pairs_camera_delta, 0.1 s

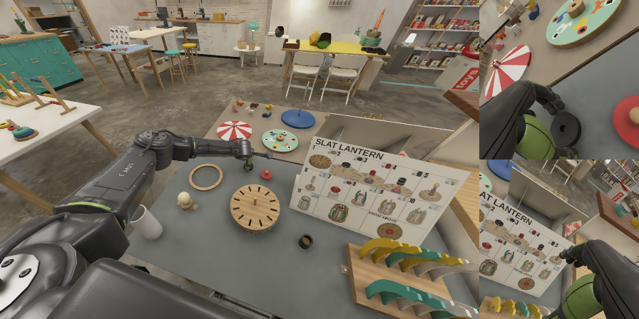R 422 54 246, 1 69 72, 53 -62 59, 96, tips 15 -12 123, 21 106 124, 4 106 125, -13 107 122, -28 104 102. L 45 27 806, 0 69 72, -20 71 -68, 58, tips 15 -9 124, 24 -82 125, 6 -82 125, -10 -40 66, -22 -39 60. Base. Head 17 46. Camera 1411, 0 -70 -72

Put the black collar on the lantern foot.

R: position x=+0 y=+0 z=+1 | L: position x=+0 y=+2 z=+2 rotation rx=+0.3 ry=-0.3 rz=-0.2 grip=-18 thumb thumb_x=+0 thumb_y=-4 thumb_z=+0 index index_x=+0 index_y=+5 index_z=+0 middle middle_x=+1 middle_y=+5 middle_z=+0 ring ring_x=+0 ring_y=+0 ring_z=+1 little little_x=+0 little_y=+0 little_z=-1 | base forward=+0 left=+0 turn_left=+0.0 | head pan=-0.1 tilt=+0.0
